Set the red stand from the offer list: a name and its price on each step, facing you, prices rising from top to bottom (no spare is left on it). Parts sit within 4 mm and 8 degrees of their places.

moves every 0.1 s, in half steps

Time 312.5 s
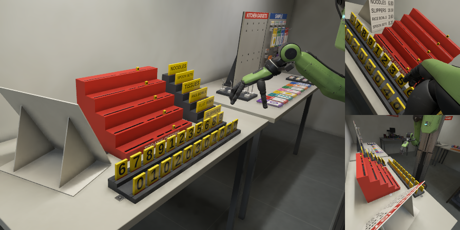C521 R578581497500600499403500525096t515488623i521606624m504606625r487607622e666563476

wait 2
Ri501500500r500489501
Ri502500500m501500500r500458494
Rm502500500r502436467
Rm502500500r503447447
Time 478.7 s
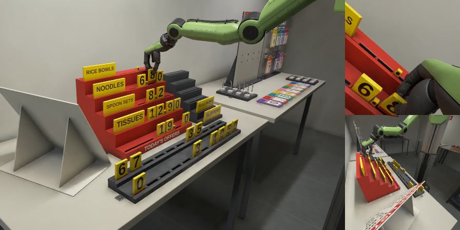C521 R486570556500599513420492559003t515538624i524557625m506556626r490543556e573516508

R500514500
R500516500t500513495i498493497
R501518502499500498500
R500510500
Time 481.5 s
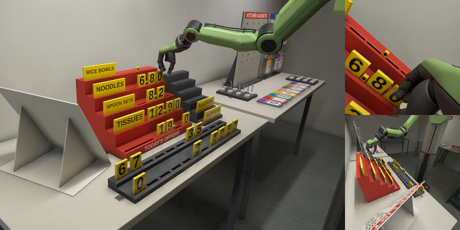C521 R503570559496598520423485562019t515530625i523564626m506564626r490540566e595525513

R591558519505502506500
R591558519502500506500
R589558518502500506500
R592556518500498506500
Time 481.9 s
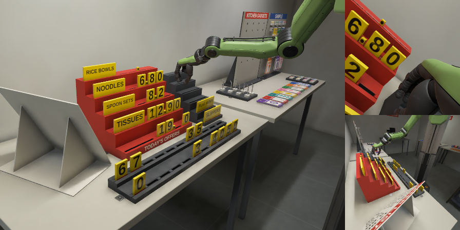C521 R522582563492597522425479562019t515530625i523564626m506564626r490540566e615527517

R592554518498498507500
R594554519497498505500
R594554519495496504500
R592552521494496505500
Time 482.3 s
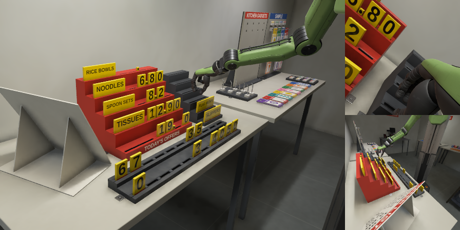C521 R539592567488597520424478561019t515530625i523564626m506564626r490540566e631524521

R588552522493498504500
R581550523493498504500
R561542518493500504500
R543532516
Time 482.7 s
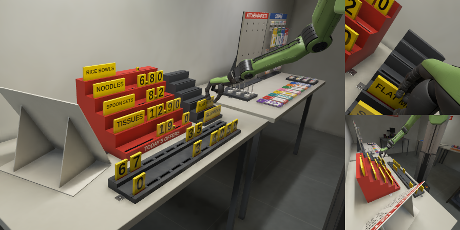C521 R558604572484598515424478561019t515530625i523564626m506564626r490540566e639521522

R521518509
R507508502500500500500
hold
hold
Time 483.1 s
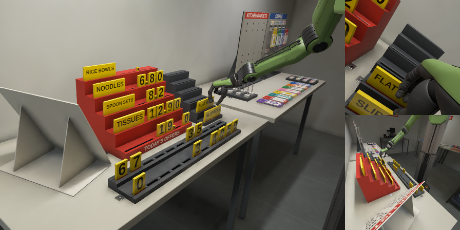C521 R561606573483598514424478561019t515530625i523564626m506564626r490540566e639521522

R499512498502498499500
R497526497503498497500
R497538497
R499540498t500505500i500495500m500495500
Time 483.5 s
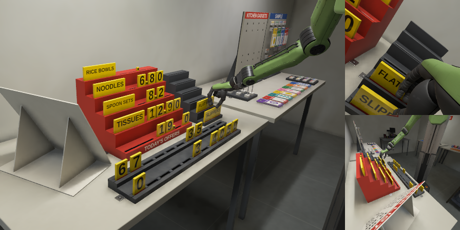C521 R561611573484598515423478560019t515530625i523564626m506564626r490540566e636524519

R499534498t500506500i500494500m500494500
R500524500t500506500i500494500m500494500
R500512500t500506500i500493500m500494500
Rt500505500i500494500m500494500
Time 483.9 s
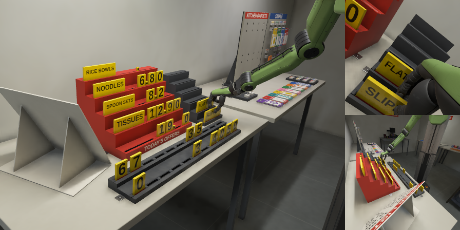C521 R561617572484598515423478560006t515536625i524557626m506557626r490540566e631527517

Rt500501499i500496499m500499499
R500498500t501507497i499496498m500497498r500500499
R500488500t502513495i499495497m499496497r500500497
R501472502t502517494i498494497m499494497
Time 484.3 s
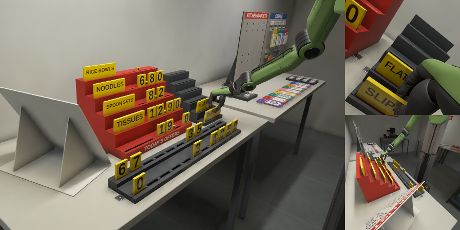C521 R561616572484598515423478561005t515536625i524555626m507556625r490541565e632527517

R513464502496506498500r500500497
R525460505493514498500t502515495i498493497r500500497
R542462506490522495500t502514495m500493497
R551464506489528494500r500500497
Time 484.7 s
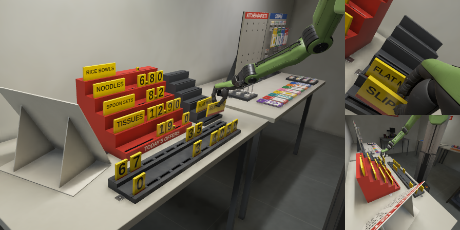C521 R566608573488599512429483568003t515537624i523556625m506556625r490541561e641521522

R556468507489532494500
R558470505492534494500r500501497
R558470503495534494500
R558470503498534494500
